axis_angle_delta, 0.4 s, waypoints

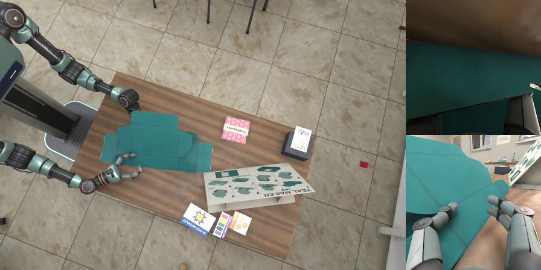R 654 -33 57, 58 81 -9, 82 -58 3, 53, tips 0 -38 146, 12 33 146, -12 33 146. L 647 88 31, 53 -51 -68, 78 61 15, 49, tips 0 34 146, 12 -32 147, -12 -33 146. Base. Camera 1028 -61 1327, -11 22 -97, 90 43 -1

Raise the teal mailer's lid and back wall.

right position: 1.0 -3.4 0.2; rotation: -0.85 -0.41 -0.32 1.6; gripper: 4.0; thumb: 0.0 1.2 -0.1; index: 0.0 0.0 0.0; middle: 0.0 0.0 0.0
left position: -0.1 0.1 -1.2; rotation: 0.87 0.49 0.04 1.2; gripper: 5.4; thumb: 0.0 -0.2 0.0; index: 0.0 -0.7 0.1; middle: 0.0 0.2 0.0
base: 0.0 0.0 0.0
